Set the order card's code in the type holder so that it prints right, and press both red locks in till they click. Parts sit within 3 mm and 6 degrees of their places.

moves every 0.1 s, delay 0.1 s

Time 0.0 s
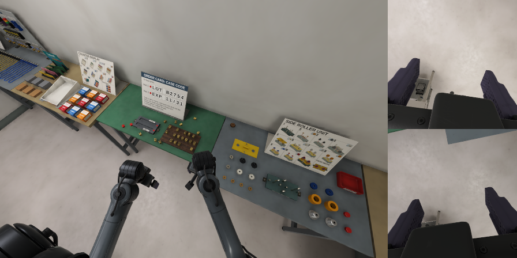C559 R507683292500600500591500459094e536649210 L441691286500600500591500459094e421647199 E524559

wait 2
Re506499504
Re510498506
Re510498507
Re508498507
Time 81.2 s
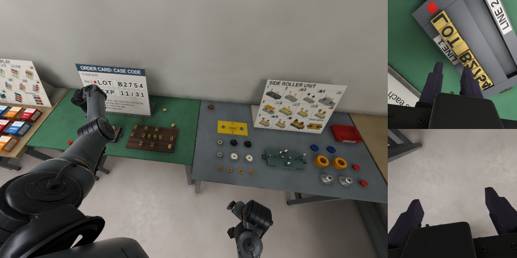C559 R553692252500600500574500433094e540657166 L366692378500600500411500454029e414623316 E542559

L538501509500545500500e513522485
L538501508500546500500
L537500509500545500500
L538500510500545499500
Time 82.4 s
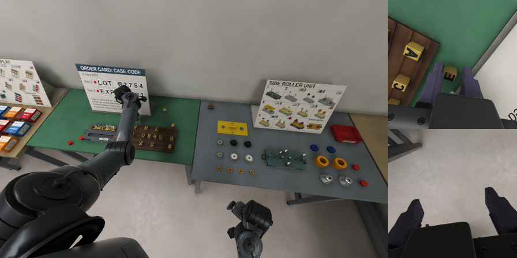C559 R553692252500600500574500433094e540657166 L412695389500600500487500599029e430639304 E542559

hold
L500500500500501500500
hold
hold
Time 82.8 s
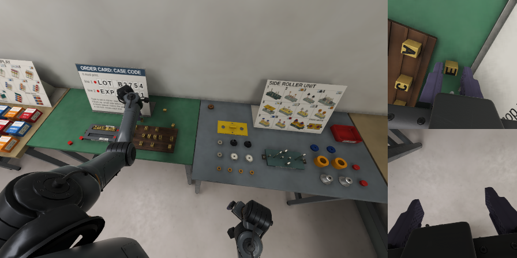C559 R553693252500600500574500433094e540657166 L413695389500600500492500600029e430639304 E542559

hold
L501506500
L501511500500499500500
L501513499
L500512499
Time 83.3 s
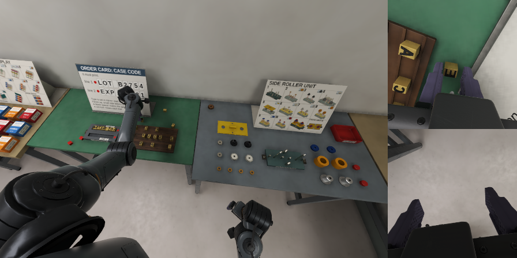C559 R553693252500600500574500433094e540657166 L413698389500600500491500600029e432639304 E542559

L500510500
L501506500500500500471
hold
hold
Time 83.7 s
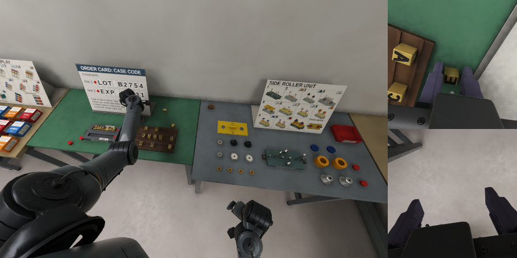C559 R553693252500600500574500433094e540657166 L414702389500600500491500600029e433639304 E542559

hold
hold
hold
L499499500
L499492499
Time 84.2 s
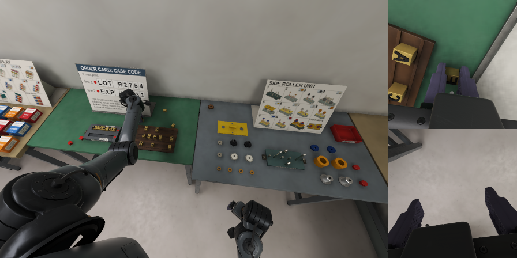C559 R553693252500600500574500433094e540657166 L414702389500600500491500600021e433639304 E542559

L496482497
L486473489501502500500
L475469480502504499500
L463479470503505499500
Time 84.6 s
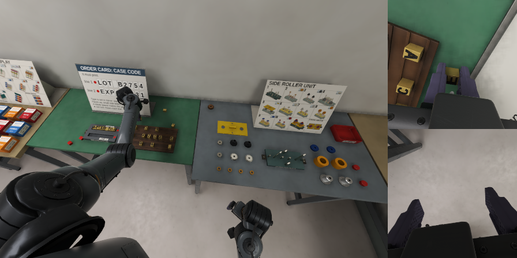C559 R554692252500600500574500433094e540657166 L409693386500600502493498600021e426643299 E542559

L455492464504506500500
L453503460504507500500
L453509460503507500500
L454508462503506500500
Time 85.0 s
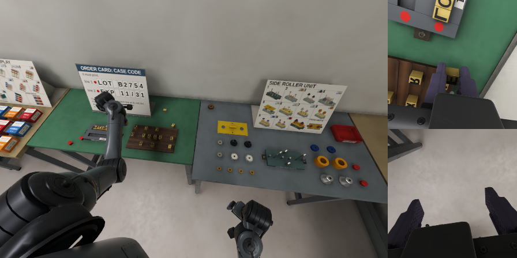C559 R553693252500600500574500433094e540657166 L390690370501600508503492600021e421649284 E542559

L457504466503506501500
L468502474503505501500
L481501484
L492500493500501500500
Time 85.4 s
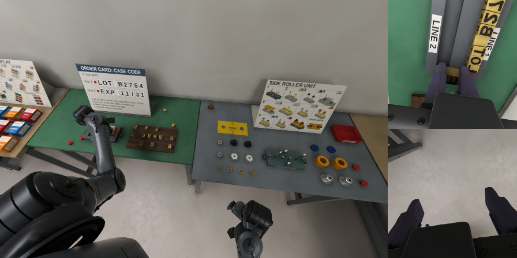C559 R553693252500600500574500433094e540657166 L374692356502599512511488599021e421652278 E542559

hold
hold
hold
L502505501
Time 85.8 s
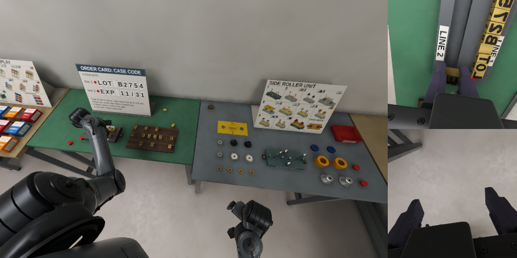C559 R553693252500600500574500433094e540657166 L373692355502599512511488599021e421652277 E542559

L503510501
L502511501
L501508500
L500504499
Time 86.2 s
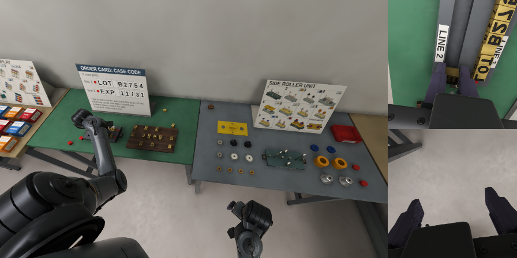C559 R554693252500600500574500433094e540657166 L374696356502599512511488599021e423652278 E542559

L500502498
L501502499497500500500
L501503501493500501500
L500503501492500501500
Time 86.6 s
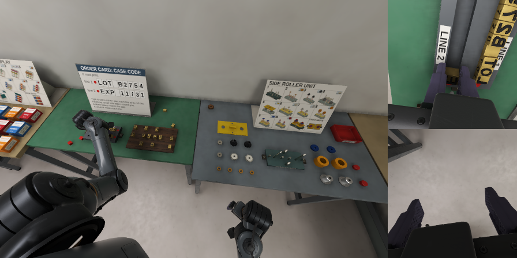C559 R554692252500600500574500433094e540657166 L374697355502600509511491599021e420652278 E542559

L500504501493500501500
L501504501
hold
L501501500500500500500
